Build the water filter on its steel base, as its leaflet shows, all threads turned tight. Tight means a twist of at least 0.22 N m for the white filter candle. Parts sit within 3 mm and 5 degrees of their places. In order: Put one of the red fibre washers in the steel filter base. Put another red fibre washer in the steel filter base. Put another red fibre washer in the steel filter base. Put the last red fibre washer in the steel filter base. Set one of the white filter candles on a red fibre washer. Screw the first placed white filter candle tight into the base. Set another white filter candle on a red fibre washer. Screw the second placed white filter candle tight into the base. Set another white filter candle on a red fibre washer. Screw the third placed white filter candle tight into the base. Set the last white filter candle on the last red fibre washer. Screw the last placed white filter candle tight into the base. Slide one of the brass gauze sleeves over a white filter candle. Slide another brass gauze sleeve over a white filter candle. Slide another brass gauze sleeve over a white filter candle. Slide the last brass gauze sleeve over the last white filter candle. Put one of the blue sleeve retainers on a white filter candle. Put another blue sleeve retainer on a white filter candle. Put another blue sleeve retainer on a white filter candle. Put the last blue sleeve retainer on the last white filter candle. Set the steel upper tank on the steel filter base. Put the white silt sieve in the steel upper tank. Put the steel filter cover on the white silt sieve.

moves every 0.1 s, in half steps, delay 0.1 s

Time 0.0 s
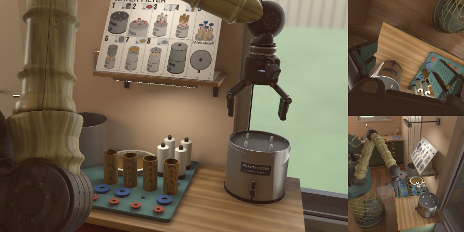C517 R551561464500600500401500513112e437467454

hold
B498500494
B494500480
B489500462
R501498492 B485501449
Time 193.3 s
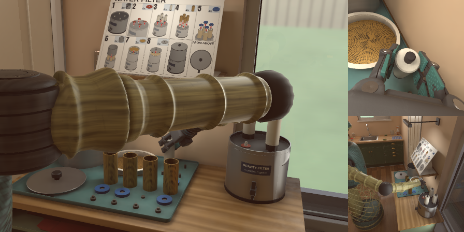C517 R495629583455567559579500561042e550543442

R497500501
hold
R497498501
R497484501
R498466499
R500452491
R502450477
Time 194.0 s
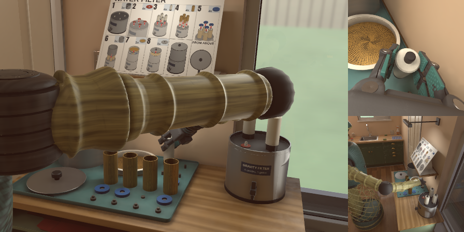C517 R494625583455567559579500561042e551538441

R510470445500498500500e532472453
R517488418500494500500e545492430
R527488402500488500500e551502411
R534476401500484500500e550506404
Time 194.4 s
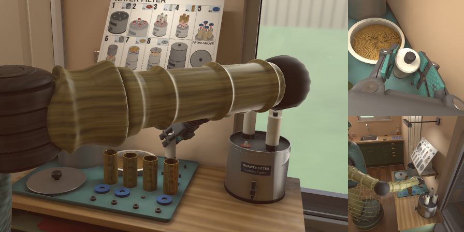C517 R498619567453567557577499564042e560534427

R538454407500480500500
R541442415499480502500
R544430423499484502500
R544428428e528482414
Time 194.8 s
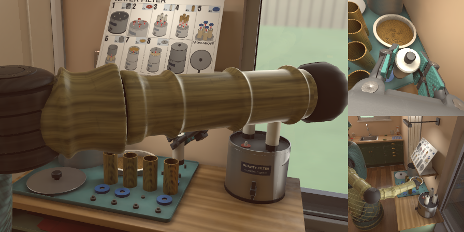C517 R506609550446567552569499572042e568532407

R548424434e524476412
R551422440500504500500e519478419
R561422448498512499500e516474415
R569426454498520499500
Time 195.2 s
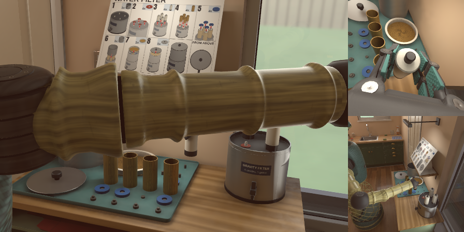C517 R517593536447567552570499572042e573527388

R581430471500524500500
R590438486500526500500
R596450506500528500500e502490466
R598458520500528500500
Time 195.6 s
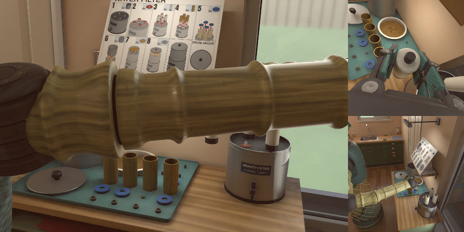C517 R535578530458567561582500557042e574523376

R601468530500522500500
R593474531500516500500
R570488525501510498500
R544500515501506498500
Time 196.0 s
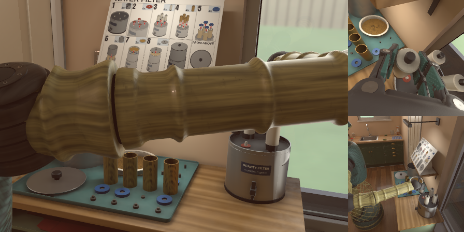C517 R558572537467567567590500545042e574521378

R519504506
hold
hold
hold
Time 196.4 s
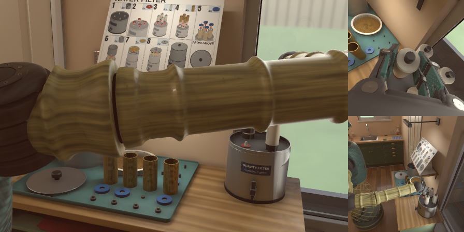C517 R561573538468567567590500543042e574521379

hold
hold
R498508499
R499522497
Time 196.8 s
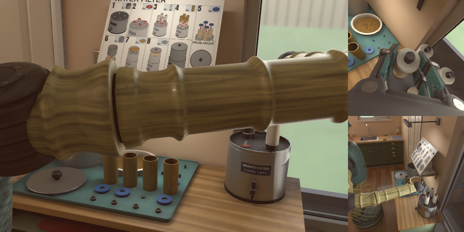C517 R561575538468567567590500543042e574521379

R499532497e502518501
R499536497
R499534497
R498526499
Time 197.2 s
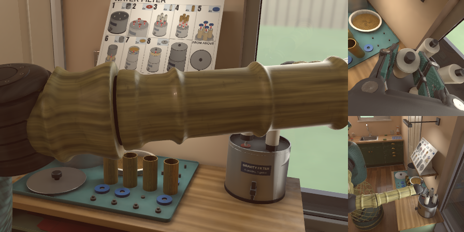C517 R561582537468567567590500543042e574524379

R497518501
R497512501
hold
hold
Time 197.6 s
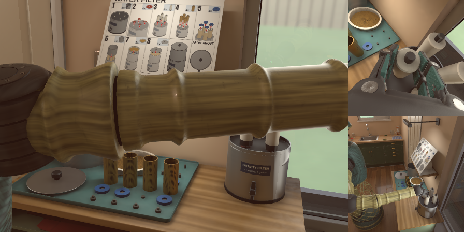C517 R561585537468567567590500543042e574525380

R498500499500500500511
hold
hold
hold
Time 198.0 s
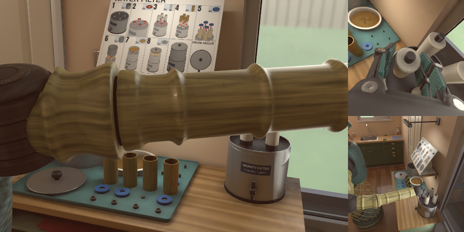C517 R561585537468567567590500543053e574525380

R498500499496498498500
R498500499480488491500
R496498500465472480500
R496496500459452470500e479462594
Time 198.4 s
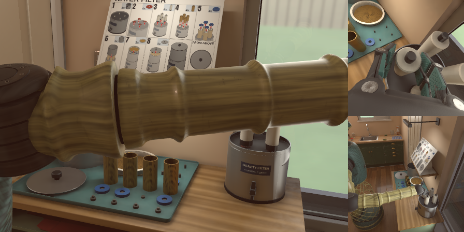C517 R561585537467577554585500553053e573521387

R496496500457434463500
R496496498465422462500
R496494498474416464500e465474596
R499496497484412467500
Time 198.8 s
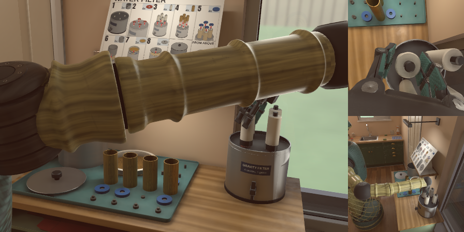C517 R561585536472595515544499590053e566514408

R499496497490410469500e474484558
R498496499494410473500
R498498499499408478500e486490527
R500496500504408482500
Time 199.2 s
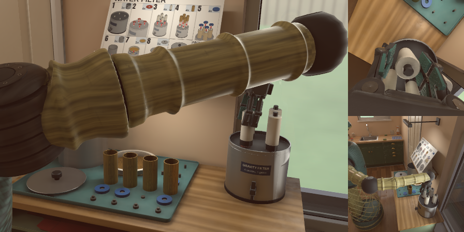C517 R561584536488599498477500597053e562511418

R500498500507408485500e499500502
R500498500507408490500
R500500500506408492500e503502493
R497498501506408496500
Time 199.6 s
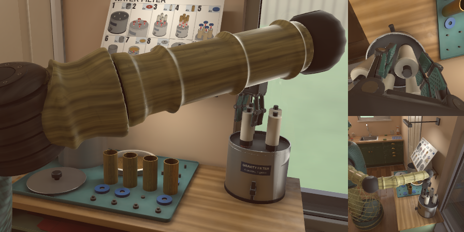C517 R561584536499600498414500551053e562511417

R498498499505410498500e506510492
R500496500503422499500
R500500500501438498500
R497500501500466500500
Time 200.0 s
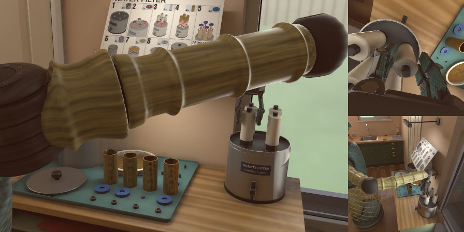C517 R561584536500600500400500503053e563512416

R496500498500488500500
R498498499
hold
hold
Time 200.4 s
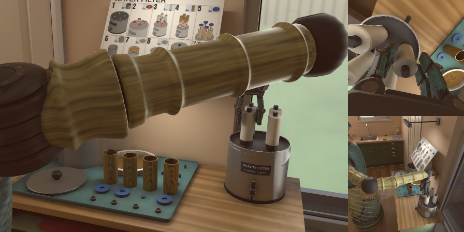C517 R561584536500600500400500497053e563512416

hold
R499498502
R499496502500500500486
R499496502
hold
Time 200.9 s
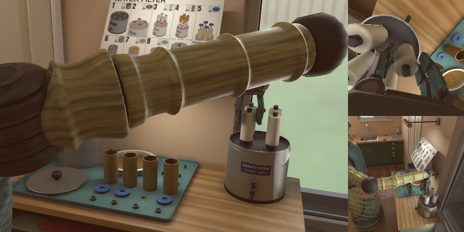C517 R561584537500600500400500497041e563512417

hold
hold
R499498502500500500497
Re502510501
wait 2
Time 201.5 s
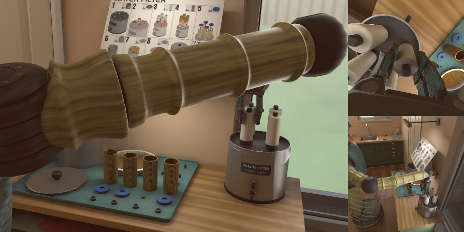C517 R561584537500600500400500497041e563513417

R497498501500528500500
R497498501500556500500
R497500501501578498500e499492497
R498500499501592498500
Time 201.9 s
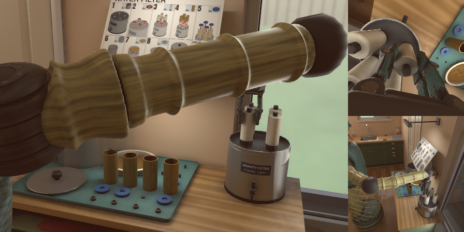C517 R561584537500600500403500526041e562512417

R500498500500598500500e498492499
R499498502500598500500
R497498501500598500500e497492501
R497498501500600500500
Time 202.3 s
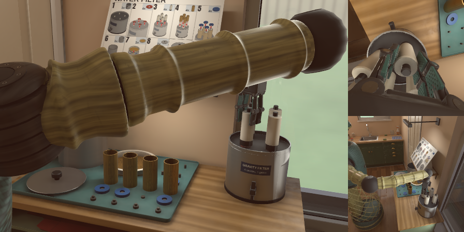C517 R561584537500600500455500589041e562510417

R498498499500600500500e498490499
R498498499500598500500
R498498499500598500500e497488501
R497498501500600500500e497490503
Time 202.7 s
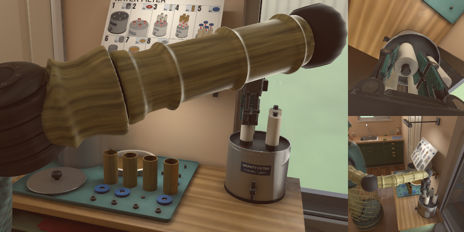C517 R561584537500600500519500598041e561507417

R497498501498600499500e496492505
R497498501498600499500
R498498499500588500500e497488503
R498498499500564500500
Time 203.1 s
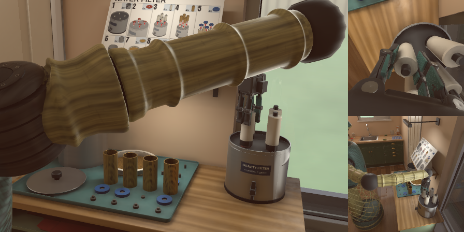C517 R561584537500600500581500558041e560505418

R498498499500540500500
R497498501500518500500
hold
hold
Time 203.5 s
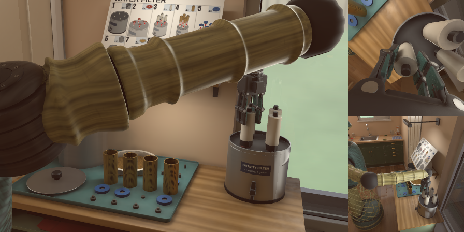C517 R561584537500600500593500536041e560504418

R498498499500498500511
hold
R497498501500500500500
hold
